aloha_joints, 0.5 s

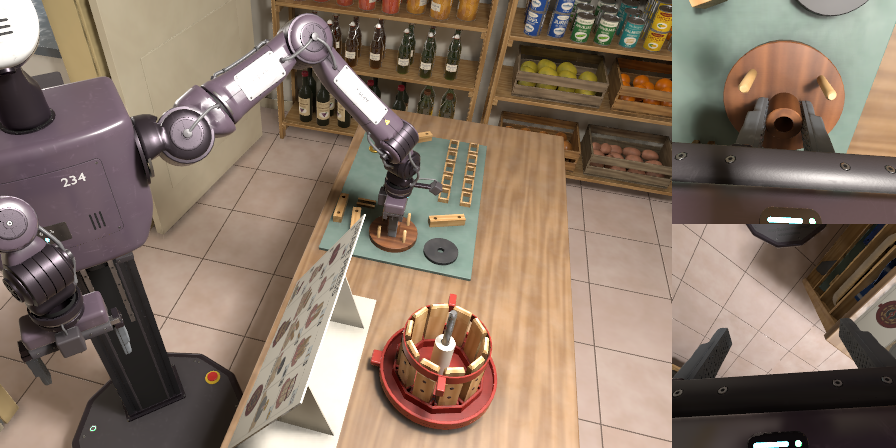R joints 152 13 -126 130 -37 36 -155, 321 -35 1097, 0 0 -100, 0 100 0, 110. L joints 38 117 -95 87 -37 22 -62, 117 689 891, 0 0 -100, 73 -68 0, 32. Torso joints 782. Base. Camera 913 80 1856, -63 35 -70, 47 88 2
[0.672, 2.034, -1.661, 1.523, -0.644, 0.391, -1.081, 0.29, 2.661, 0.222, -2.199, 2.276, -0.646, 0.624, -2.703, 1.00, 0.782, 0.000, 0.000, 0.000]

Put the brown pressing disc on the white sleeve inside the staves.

[0.641, 2.123, -1.559, 1.584, -0.723, 0.419, -1.092, 0.00, 2.661, 0.223, -2.200, 2.277, -0.646, 0.624, -2.704, 1.00, 0.782, 0.000, 0.000, 0.000]
